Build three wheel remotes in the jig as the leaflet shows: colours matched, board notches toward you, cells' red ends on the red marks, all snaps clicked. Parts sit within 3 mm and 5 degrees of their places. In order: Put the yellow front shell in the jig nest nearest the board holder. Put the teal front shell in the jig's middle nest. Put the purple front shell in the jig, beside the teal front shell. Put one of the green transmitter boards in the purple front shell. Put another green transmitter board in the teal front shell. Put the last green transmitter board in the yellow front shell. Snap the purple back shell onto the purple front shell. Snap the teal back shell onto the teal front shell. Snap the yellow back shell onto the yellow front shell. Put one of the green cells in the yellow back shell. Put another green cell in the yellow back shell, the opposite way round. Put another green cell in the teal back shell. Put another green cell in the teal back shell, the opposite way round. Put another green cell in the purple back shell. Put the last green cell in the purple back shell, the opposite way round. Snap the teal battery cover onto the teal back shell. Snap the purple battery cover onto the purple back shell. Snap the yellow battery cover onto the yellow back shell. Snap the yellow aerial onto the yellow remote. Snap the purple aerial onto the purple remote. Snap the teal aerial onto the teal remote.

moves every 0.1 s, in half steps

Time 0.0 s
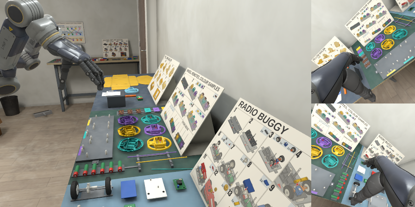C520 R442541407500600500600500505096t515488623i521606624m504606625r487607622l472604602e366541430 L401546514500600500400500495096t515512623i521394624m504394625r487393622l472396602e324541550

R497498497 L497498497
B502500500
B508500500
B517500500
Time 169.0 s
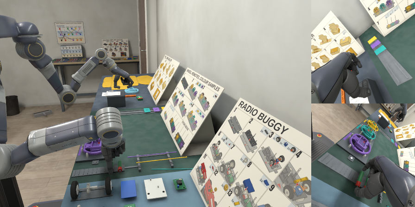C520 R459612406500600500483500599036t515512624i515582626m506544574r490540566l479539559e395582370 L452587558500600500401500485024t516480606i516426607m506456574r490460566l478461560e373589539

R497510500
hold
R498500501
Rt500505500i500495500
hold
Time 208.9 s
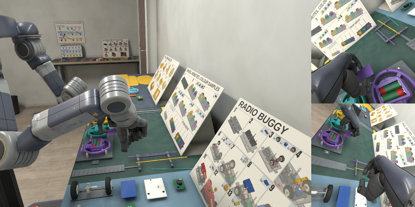C520 R478587392500600500520500598005t517532606i518561608m506544574r490540566l478539560e409570365 L452605451504600501402504482017t517476606i517431607m507456567r490459559l478459554e388588507

hold
L483500486498502501500
L467500470
L454502458500502500500
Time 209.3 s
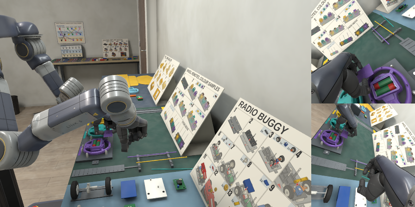C520 R478587392500600500520500598005t517532606i518561608m506544574r490540566l478539560e409570365 L448605447503600500402503483017t517476606i517431607m507456567r490459559l478459554e388588506

L450502453500504500500
L456502458
L467502470
L480504483
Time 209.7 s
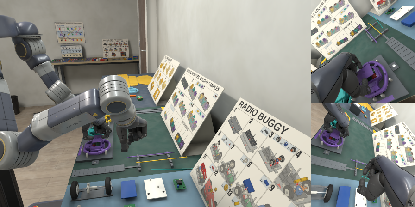C520 R478587392500600500520500598005t517532606i518561608m506544574r490540566l478539560e409570365 L440606438503600500401503485017t517476606i517431607m507456567r490459559l478459554e387588502

L488508492
L493510498
L497512500t500498500i500503499
Lt500499500i500501500
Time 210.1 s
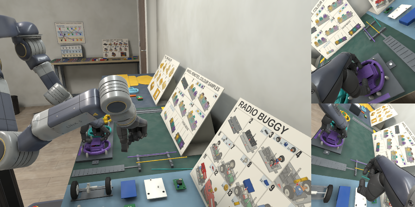C520 R478587392500600500520500598005t517532606i518561608m506544574r490540566l478539560e409570365 L439608437503600500401503485017t517476606i517431608m507456567r490459559l478459554e386589502

Lt500501500i500499500
Lt500502500i500498500
Lt500503500i500497500
hold
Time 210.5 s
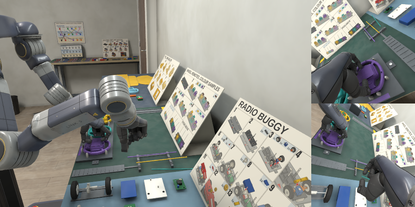C520 R478587392500600500520500598005t517532606i518561608m506544574r490540566l478539560e409570365 L439608437503600500401503485021t517478606i517428608m507456567r490459559l478459554e386589502

Lm500500503r500500502l500501502
Lm500500505l500502503
Lm500500505
L497492503m500500504r500500502l501501503
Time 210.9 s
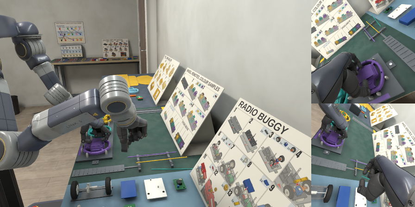C520 R478587392500600500520500598005t517532606i518561608m506544574r490540566l478539560e409570365 L439608437503600500401503485022t517479606i517428608m507457572r490459561l478461557e386589502

L497486503r500500502
Lr500500502
L498496501r500500502l500500502
Lr500500502
hold
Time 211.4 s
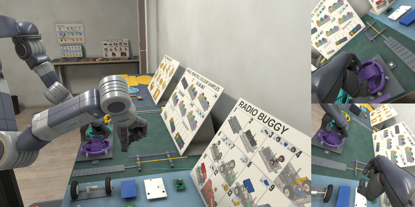C520 R478587392500600500520500598005t517532606i518561608m506544574r490540566l478539560e409570365 L439607437503600500401503485022t517479606i517428608m507457574r490459565l478461560e387588501

Lt500496500i500504500r500501501
Lt500495500i500505500
Li500505500
Lt500497500i500504500
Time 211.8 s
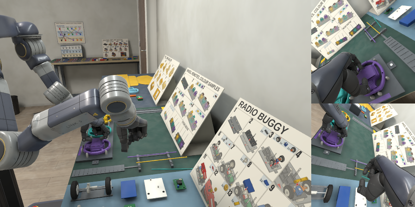C520 R478587392500600500520500598005t517532606i518561608m506544574r490540566l478539560e409570365 L439607437503600500401503485015t517474607i517433608m507457574r490460566l478461560e387588501

Li500502500
Lt500498500
Lt500500499i500503499l501500499
Lt500496498i501507497m500500498r500500498l501499498
Lt500499499i500502499m499500500r501500500l501500500
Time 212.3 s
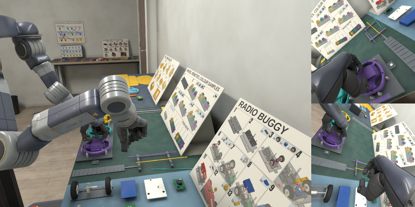C520 R478587392500600500520500598005t517532606i518561608m506544574r490540566l478539560e409570365 L439607437503600500401503485010t517472606i518437607m507457573r490460565l479461559e387588501

L498506501500498500500t501500501i500497501r500500501l500500501
L500512500500496503500i499496502
L499514498t500501501m500500501
L497512500
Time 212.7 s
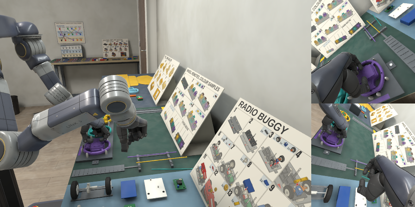C520 R478587392500600500520500598005t517532606i518561608m506544574r490540566l478539560e409570365 L439608437502600500402502483010t517471606i518435607m506457574r490460566l479461560e387588501

L497518503
L497522503i500499501
L497522503
hold
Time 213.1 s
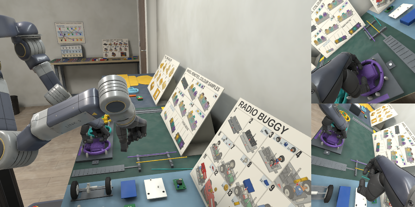C520 R477587392500600500520500598005t517532606i518561608m506544574r490540566l478539560e409570366 L439609437503600499402503483010t517471605i518435606m506457574r490460566l479461560e386588501

Lt500501502
Li499499502
hold
L497518503t500498500i500502500m500500499r500500499l500500499
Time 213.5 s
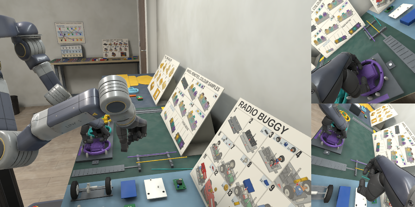C520 R477587392500600500520500598005t517532606i518561608m506544574r490540566l478539560e409570366 L439609437503600499402502483010t517471605i518435606m506457574r490460566l479461560e386589501

L497510503t501495499i501504499m500500497r500500497l501500497
L497502503501500502500
L498492501t501496500m500500497r500500497l501499497
L497486503t500499501m500500498l500500498
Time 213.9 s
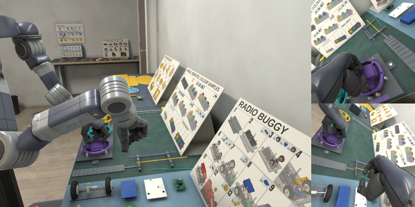C520 R478587392500600500519500598005t517532606i518561608m506544574r490540566l478539560e409570365 L439609437502600500402502483004t518467604i519438605m506457571r490460563l479461557e387588501

Lt500504501i499497501m501500500r500499500l501500500
Lt499510503i498492502m500500502r500500502l500500502
L498498501t499511502i498490502m500500504l500500502
Lt499509502i499492501r500500502l500500502
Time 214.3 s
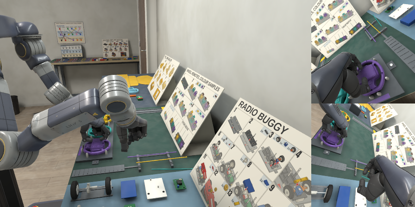C520 R478587392500600500520500598005t517532606i518561608m506544574r490540566l478539560e409570365 L439607437502600500402502483016t517475607i517431607m506457572r490460564l479461558e387588501

Lt499504499r500500502l500500502
Lt500502499
hold
L498500501
L497506503500500497500
